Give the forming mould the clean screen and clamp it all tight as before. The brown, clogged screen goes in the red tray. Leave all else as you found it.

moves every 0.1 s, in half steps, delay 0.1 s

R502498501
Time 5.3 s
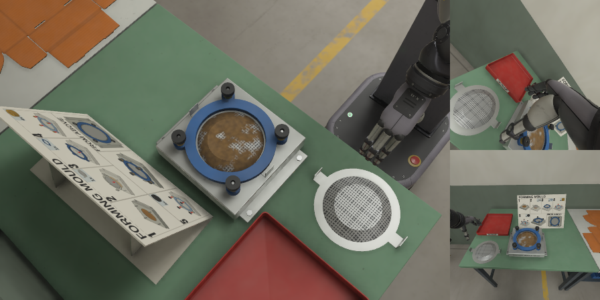C567 R566683331500600500431500427081t513490603i518589604m503590605r489590602e596625421

R502494501
R502482501e500484500
R501464498e500466500
R501446498e500450500
R503432500e499442502
R503432500e499440502
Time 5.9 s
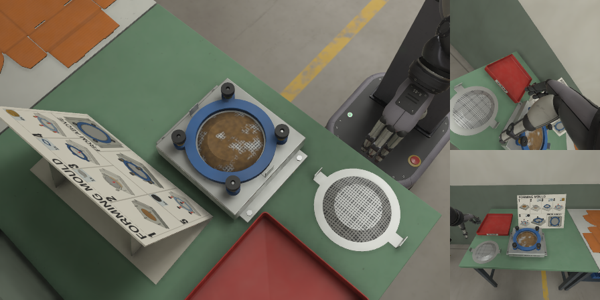C567 R566679331500600500431500427081t513490603i518589604m503590605r489590602e596621421

R502432501e499440502
R500438500e500440500
R500438500e500440500
R500440500e500440500
R503444500e501440498
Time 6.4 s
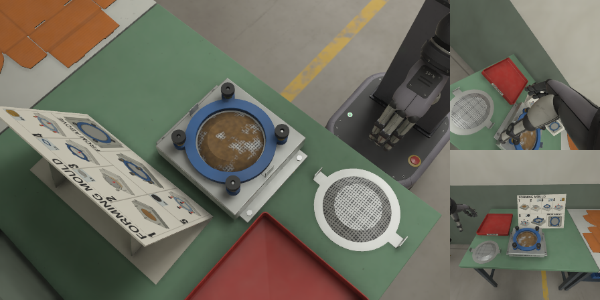C567 R566666331500600500431500427081t513490603i518589604m503590605r489590602e596610421

R503456500e503444497
hold
hold
hold
hold
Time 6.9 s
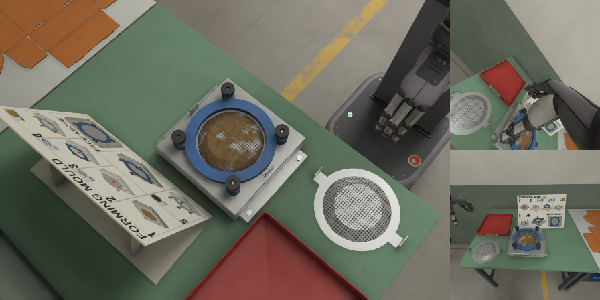C567 R567659331500600500431500427081t513490603i518589604m503590605r489590602e596600421

hold
B504498500
B513494500
B525488500
B537481499
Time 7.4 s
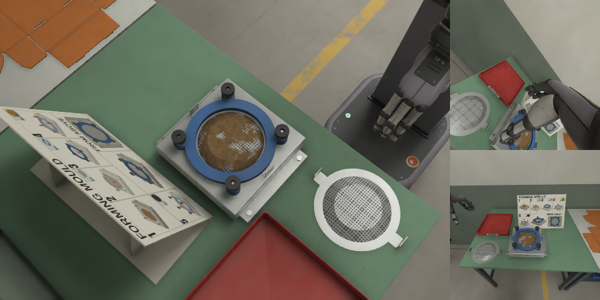C567 R564658330500600500431500427081t513490603i518589604m503590605r489590602e594600420

B547476499
B554473499
B557472499
B557472499
B553474499
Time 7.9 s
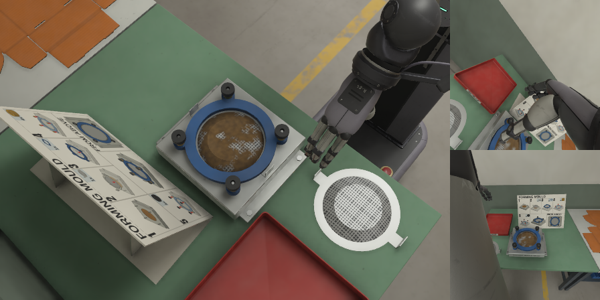C567 R535658319500600500431500427081t513490603i518589604m503590605r489590602e569600411

B547477499
B538481499
R507496504 B527486500
B514493500
hold
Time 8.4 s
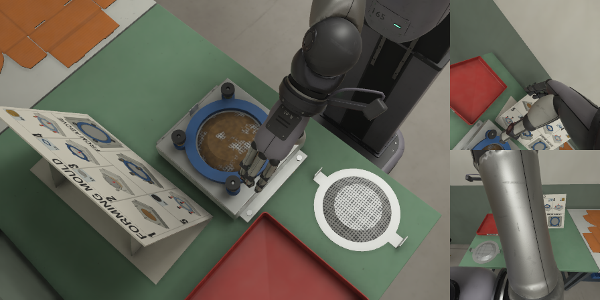C567 R513659312501600500431500428081t513490603i518589604m503590605r489590602e545600402

hold
hold
hold
hold
hold
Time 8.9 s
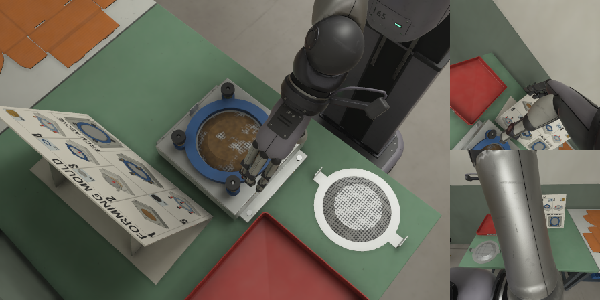C567 R514658312500600500431500428081t513490603i518589604m503590605r489590602e544600402

hold
hold
E494502
E484507
E476510
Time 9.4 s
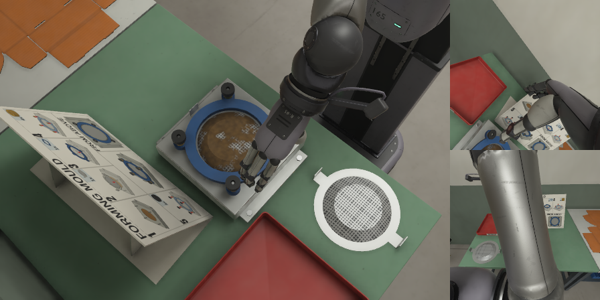C567 R513658312500600500431500428081t513490603i518589604m503590605r489590602e544600402

E480508
hold
hold
hold
hold
hold
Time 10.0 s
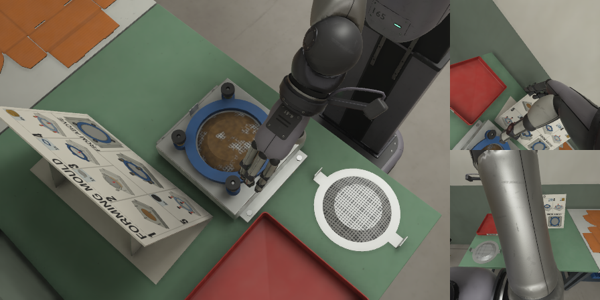C567 R513658312500600500431500428081t513490603i518589604m503590605r489590602e544600402

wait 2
Rr500499500
Ri501500500m501500500r500483501
Ri502500500r501456489
Rm502500500r502447464
Rr502463455
Rr501486465
hold
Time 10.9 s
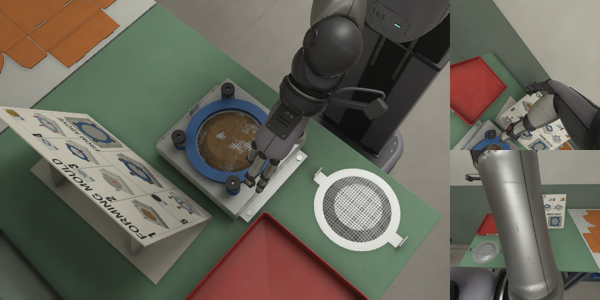C567 R513658312500600500431500428081t513490603i520589604m505590605r491535572e544600402

Rr500500495
hold
R502502501501498498500
R500506503504492498500
R498512506510484497500
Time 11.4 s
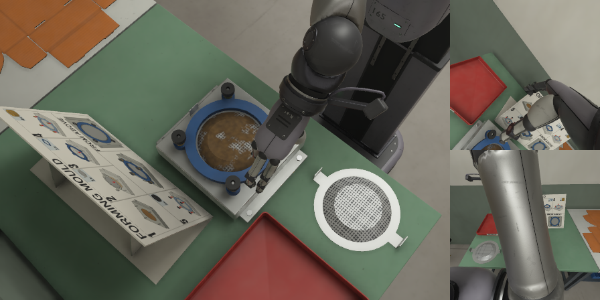C567 R513658312500600500431500427081t513489603i520589604m505590605r491533556e544600402

R494520508515474496500
R491526513520462492500
R486534517522452489500
R477538523524440487500
R467544530522432486500
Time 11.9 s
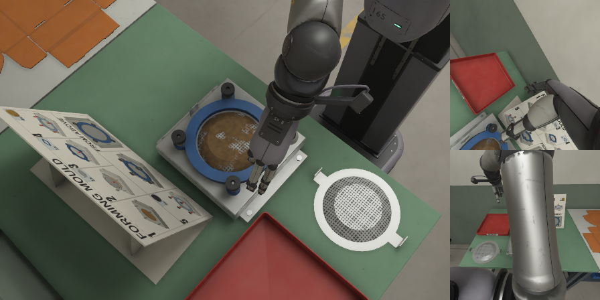C567 R512663314504599512449512415081t513489603i520589604m505590605r491533556e535603402

R455548537519424484500
R442554545514420483500
R428558550509416484500
R417564559501416484500e385592539
R407570569494416484500e391600548
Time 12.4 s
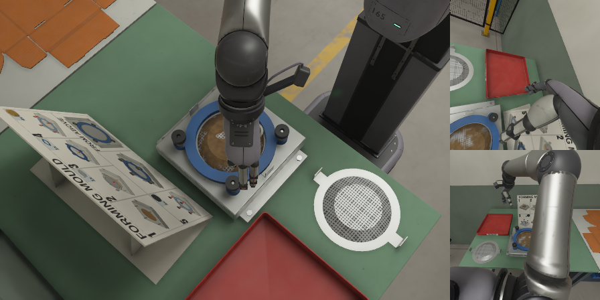C567 R502673322504597525498525403081t513489603i520589604m505590605r491533556e515613406

R400576577488420486500e399604557
R397580584482424487500e414604560
R398582590480432491500e430600566
R406582593476440493500e441594566
R413578593476448496500e454586566
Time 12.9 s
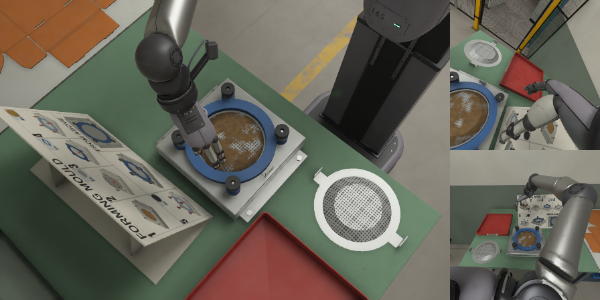C567 R483688337502598517548514413081t513489603i520589604m505590605r491533556e496632416

R424572588477456498500e465576561
R437562580478464500500
R450550568483470500500
R465536554487478501500
R478524536492486501500
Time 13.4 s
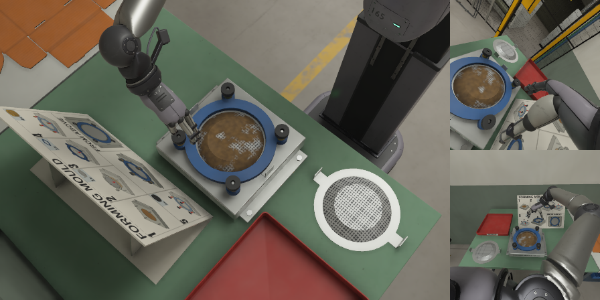C567 R469701352501600503570502428081t513489603i520589604m505590605r491533556e489647427

hold
hold
hold
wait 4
R506496499
hold
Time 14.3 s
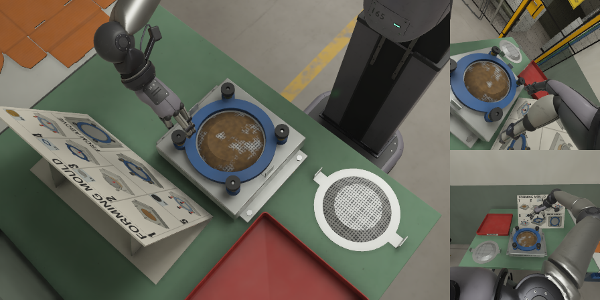C567 R466703356500600500573500431081t513489603i520589604m505590605r491533556e488649430

hold
hold
R504526501t500505501i500492501m500495500
R504552501t500512501i500485501m500488500
R504570501m500488500
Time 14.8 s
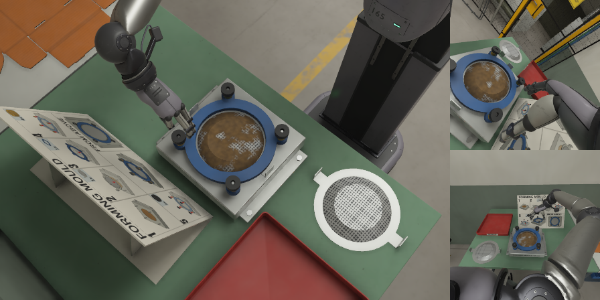C567 R467704356500600500573500431081t513492604i520584605m505587605r491533556e488649430

R504570501t500512500i500489500m500488500
R504550501t500511500i500496500m500489500
Rt500506500i500495500m500495500
Rt500505500m500495500
Rt500511499i500494499m500496499r500500499
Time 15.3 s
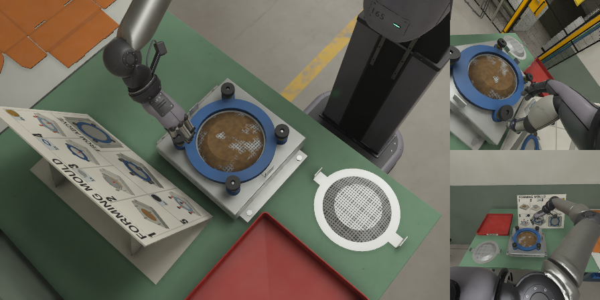C567 R467715356500600500573500431050t513508604i520570605m505571605r491533556e488653429

Rt500502500i500499500m500498500
hold
R503502500
R500524500r500500501
R497550500
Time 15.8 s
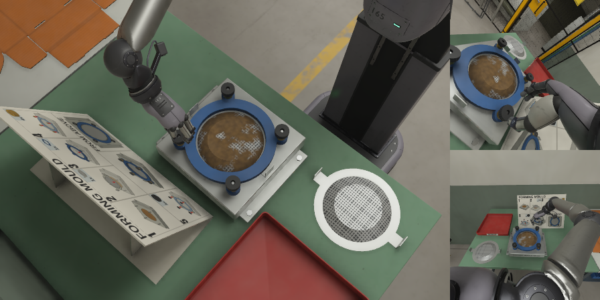C567 R467716356500600500573500431046t513511604i520569605m505569605r491533555e487653429

R497566500
R497566500
R500548500
hold
hold
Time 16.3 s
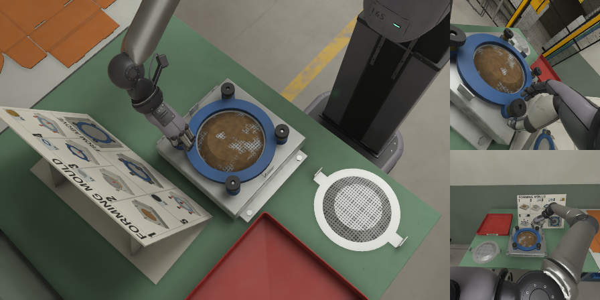C567 R466727356500600500573500431046t513510604i520569605m505569605r491533556e487658427

hold
hold
hold
R506498477
R513498458498500499500
R521498446
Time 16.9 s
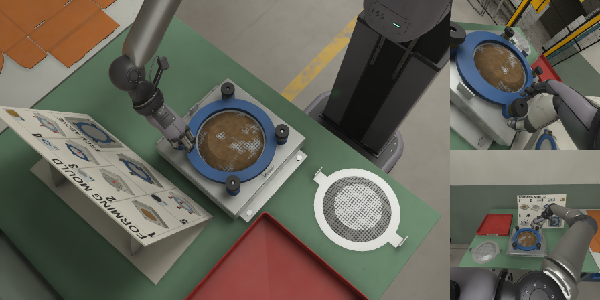C567 R466727355500600500573500431046t513510604i520569605m505569605r491533556e487659426

R527500448e506512467
R536498462
R545498478t500508500
R548498497t503510500
R545496517t506510501
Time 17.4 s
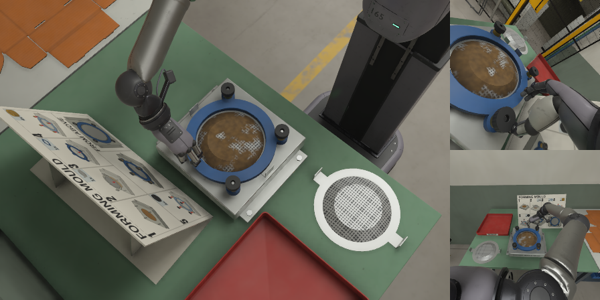C567 R471728347500600499573500431051t506505604i520569605m505569605r491533556e488660421

R532498535t510508501
R514500546t511503501
R489500546t510498501
R471502538t507493501
R461502521t503490501
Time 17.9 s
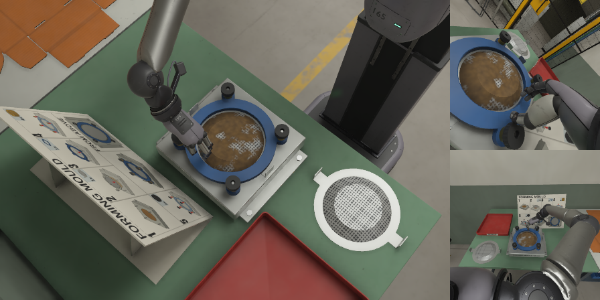C567 R475727352500600499573499432036t517520604i520569605m505569605r491533556e487658427

R456502503t499488501
R463500484t495489500
R474498467t493491500
R493498458t492495499
R514498456t491500500
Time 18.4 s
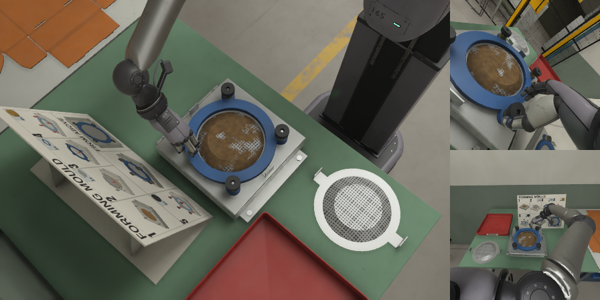C567 R468727352501600500572499431053t521504604i520569605m505569605r491533556e488660425

R530498465t490505500
R543496477t492509500
R548496497t497511500
R545496517t502512500
R530498533t507511501
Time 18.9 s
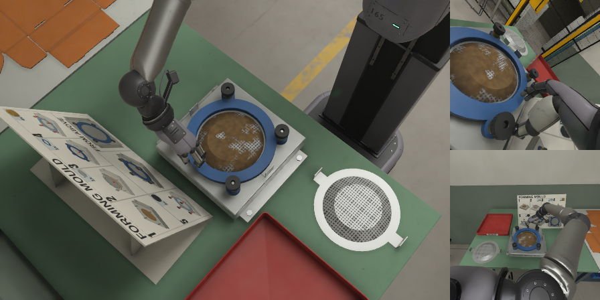C567 R473727346500600499573499432051t503506603i520569605m505569605r491533556e488659421

R514500546t511506501
R492500546t512501501
R474502540t512494501
R461504524t508489502
R454504507t504485502
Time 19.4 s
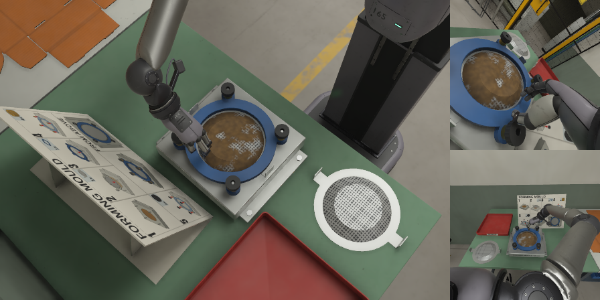C567 R474726353500600499573499432033t517523603i520569605m505569605r491533556e487657428

R459504486t497484502
R471502468t494486501
R491500457t490491500
R511498456t489497500
R530498465t490503500
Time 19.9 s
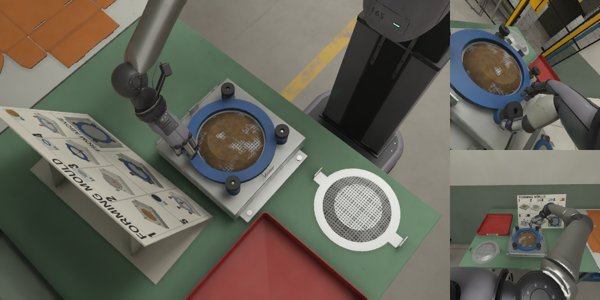C567 R468727350501600500572499431057t519500604i520569605m505569605r491533556e488659423

R542496478t492508500
R547496496t497511500
R546496515t502513500e494490537
R533496533t508512501e493494549
R517498546t513509501
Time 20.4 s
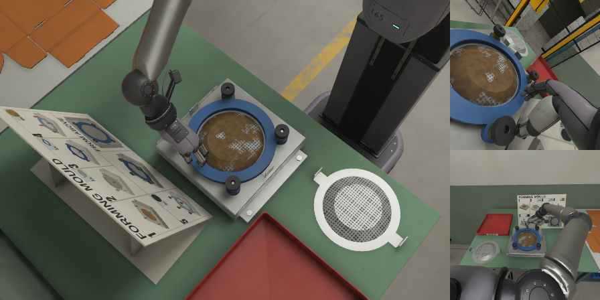C567 R474727347500600499573499432047t500509603i520569605m505569605r491533556e488658422

R493500549t514502501
R473504542t513496501
R458504525t509490502
R454504507t504486502
R460502484t498485502
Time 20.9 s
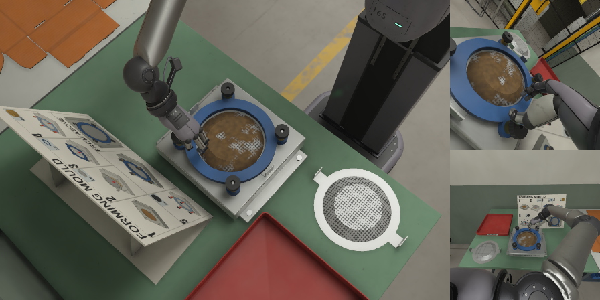C567 R472726354500600500573499431037t521519603i520569605m505569605r491533556e487658428

R474502467t495488501
R493500458t494492500
R511498456t492498500
R530496465t491503500
R543496477t490509500
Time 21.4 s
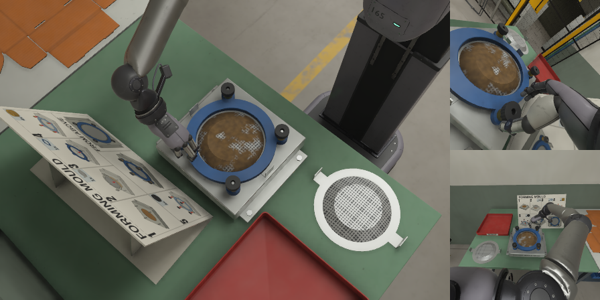C567 R468727349500600500572500431059t518498604i520569605m505569605r491533556e488660422

R549498496t494512500
R546498518t501512500
R528498537t505509501
R509500546t507504501
R488502545t508499501
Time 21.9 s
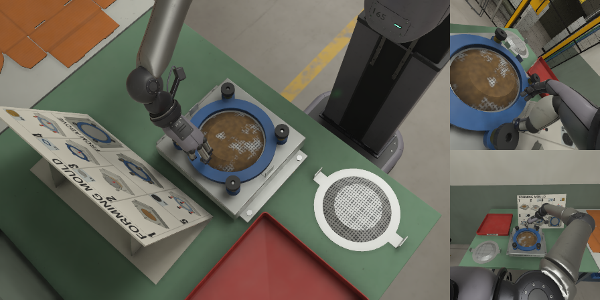C567 R476726349500600499573500432039t507517603i520569605m505569605r491533556e488658424

R472502537t506493501
R459502520t503490501
R456502503t499489500
R464500482t496491500
R478500465t494496500
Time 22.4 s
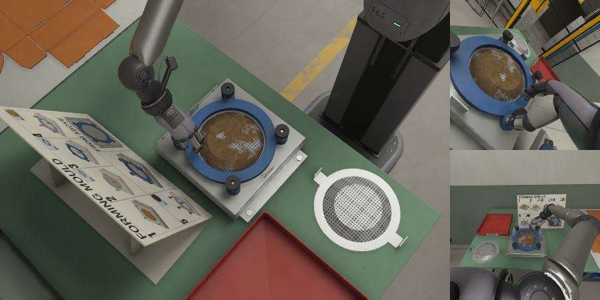C567 R470727354500600500572499431048t518508605i520569605m505569605r491533556e487658428

R497498459t494500500
R514498459t495503500
R532496469t498506500
R543496481t501507500
R546496500t504507500
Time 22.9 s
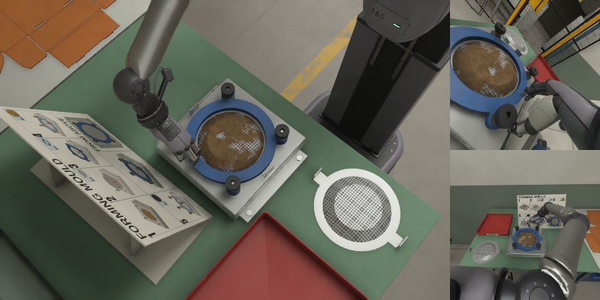C567 R470727347500600499573499431051t507505604i520569605m505569605r491533556e488659420

R541498519t506505500
R526500536t507503501e492496546
R508500547t507499501
R488502552t505496501
R470502550t503493500
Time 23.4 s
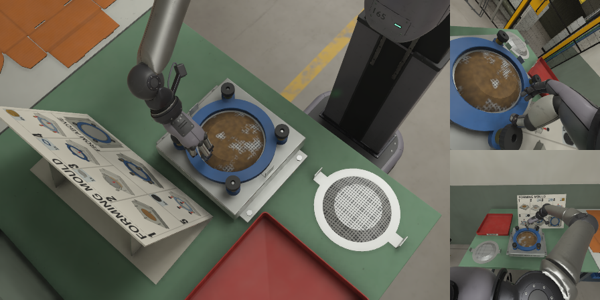C567 R476726351500600500573500432039t515517604i520569605m505569605r491533556e488657426

R453500533t499492500
R445498513t498494500
R456498501t497497500
Rt497500500
hold
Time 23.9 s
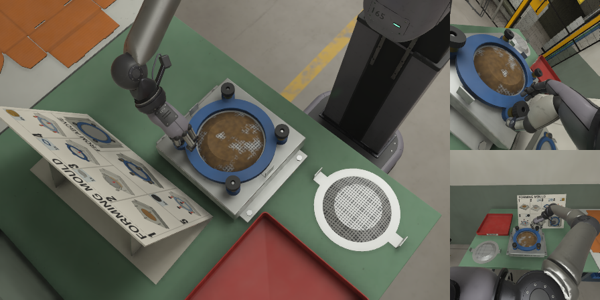C567 R467727356501600499573499431048t514509604i520569605m505569605r491533556e487659428

hold
hold
hold
R503498500502498501500t500505500i500496500m500496500
Rt500512500i500488500m500488500
R503498500500496500500t500512500i500488500m500488500
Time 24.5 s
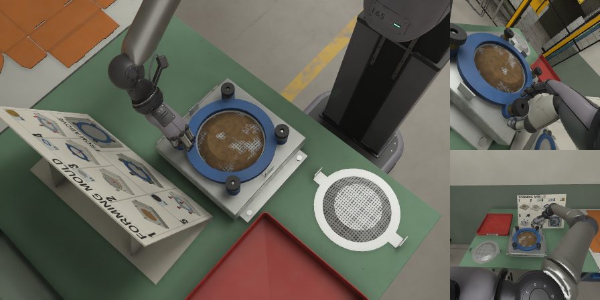C567 R466727356500600500573499432043t513511604i520567605m505567605r491533556e487659427

R503498500500494500500t500502500i500499500m500499500
R503498500500494500500t500506499i500498499m500498499r500500498
R503498500500492500500t501511497i500496498m500496498
R503496500500486500500t501515497i499493499m500493498r500500497
R503492500500480500500t501513497
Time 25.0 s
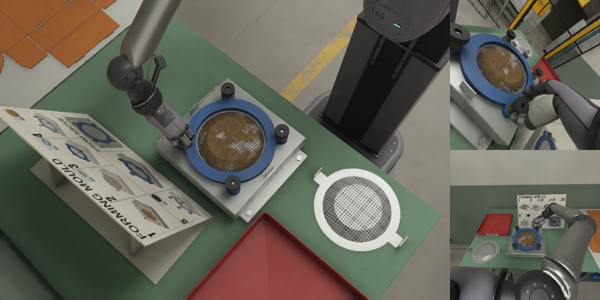C567 R466727356501600500576499434027t513520604i520559605m505559605r491534554e487659426

R503492500499474502500t501513497i499494499m500494498r500500498
R503492500499474502500i499493498r500500498
R504494501500474500500t501513497r500500498
R503494500500476500500r500500498
R503496500500478500500
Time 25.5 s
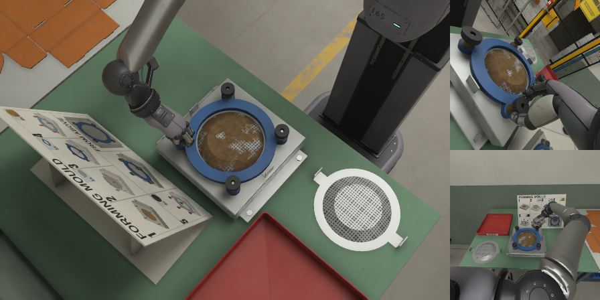C567 R466726356500600500585499447026t513520604i519558605m506558605r491534551e488660421

R503494500500480500500i500494499r500501498
R503486500
R502474504
R495458518502502501500r500501498
R487452540502510501500
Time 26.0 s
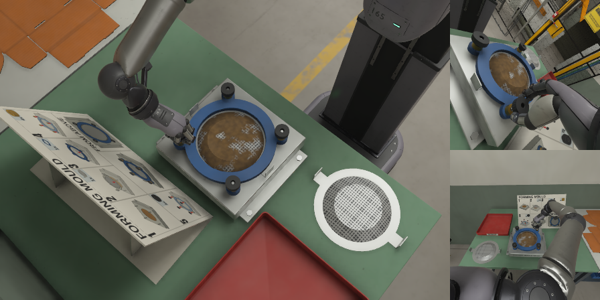C567 R466724356501600499590499456026t513520604i520558605m506558605r491535549e489661418

R473468574500518500500
R461498602500522500500
R455538613500526500500
R456574611500528500500
R461598597500530500500
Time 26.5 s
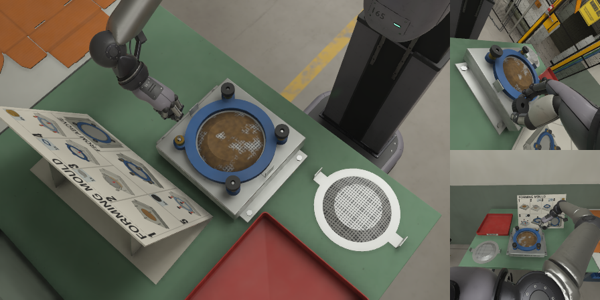C567 R460722371500600500584500446026t513520604i520558605m506558605r491535547e487657431

R468610585500528500500e503554548
R476606562502524501500
R486596541502518501500
R494574523
R499550509
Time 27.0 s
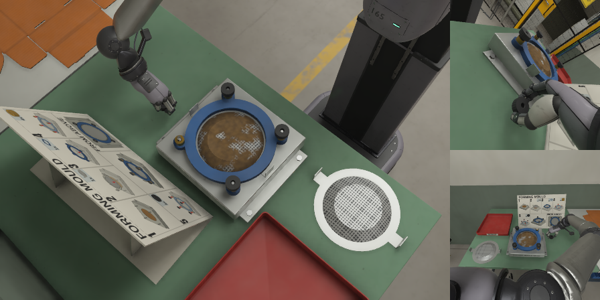C567 R454742385500600500574500433026t513520604i520558605m506558605r491535547e487666439

hold
R503512500
hold
hold
hold
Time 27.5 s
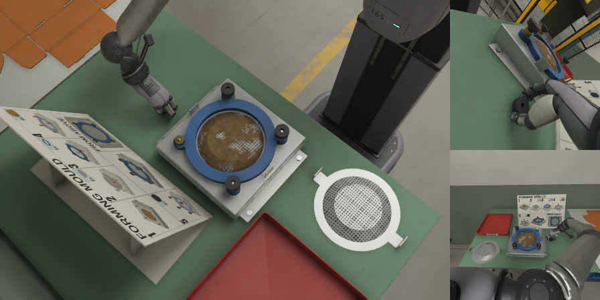C567 R454747386500600500573500432026t513520604i520558605m506558605r491535547e487669438

Rt501510498i499495499m499496499r500501500
R503498500500498500500t500503500i500498500m500499500
R503498500500496500500t500499500i500501500m500501500r500499500
R502496501500494500500t500498500i500502500m501502500r500499500
R502486501t500497500i500504500m500503500
